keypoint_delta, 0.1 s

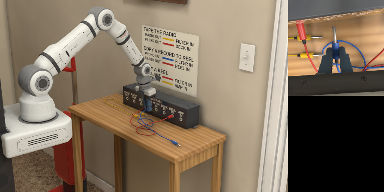R 23 808 2095, 13 99 11, 64 0 -77, 12. Camera 879, 0 33 94, 100 0 0

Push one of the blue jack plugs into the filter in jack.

R497516502506500494491500514
